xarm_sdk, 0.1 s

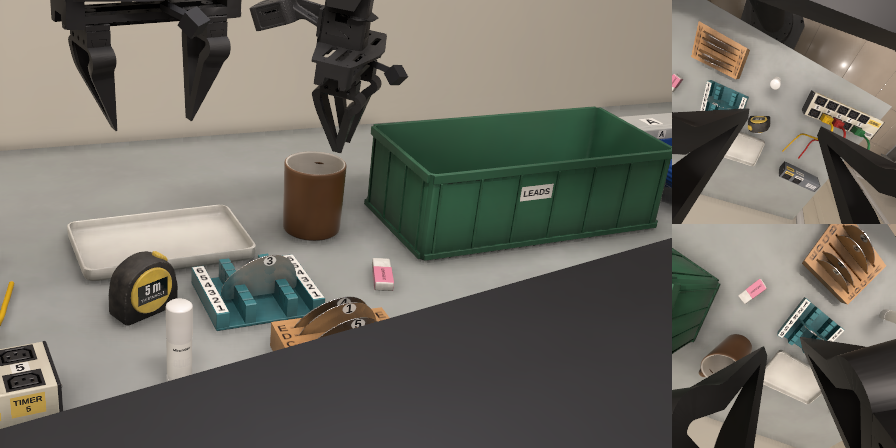R 431 -86 194, 5 6 -100, -66 75 1, 33. L 337 170 290, 0 1 -100, -2 100 1, 66. Camera -380 458 570, 74 -50 -44, -53 -85 7
right.set_servo_cartesian([430.6, -86.2, 193.7, 179.4, 4.3, -138.7])
right.set_gripper_position(427)
left.set_servo_cartesian([337.1, 169.9, 289.5, 179.3, 0.0, -179.0])
left.set_gripper_position(850)

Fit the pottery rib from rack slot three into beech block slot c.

right.set_servo_cartesian([433.7, -63.2, 183.6, 179.4, 5.5, -130.9])
right.set_gripper_position(348)
left.set_servo_cartesian([337.5, 177.3, 290.1, 179.4, 0.1, -178.9])
